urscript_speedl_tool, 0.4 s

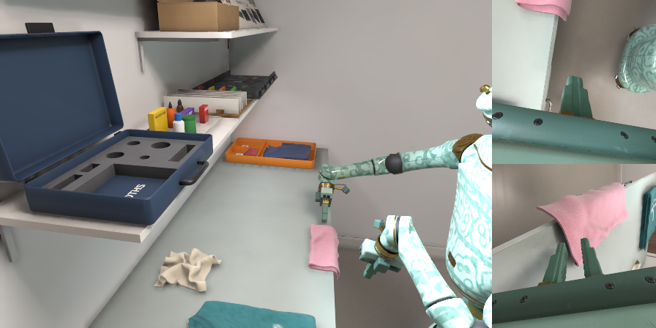R 331 766 1251, -16 66 -73, -14 -75 -65, 22. L 367 697 827, -16 93 32, 95 24 -21, 0. Base. Camera 1606, 0 38 92, 100 0 0

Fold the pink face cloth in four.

speedl(in_tool([0.048, 0.017, -0.070, -0.02, -0.38, 0.45]), a=5) # right
rq_move(195) # right
speedl(in_tool([-0.011, 0.011, 0.010, 0.27, -0.06, 0.48]), a=5) # left
rq_move(213) # left
set_base([0.000, 0.000, 0.000])
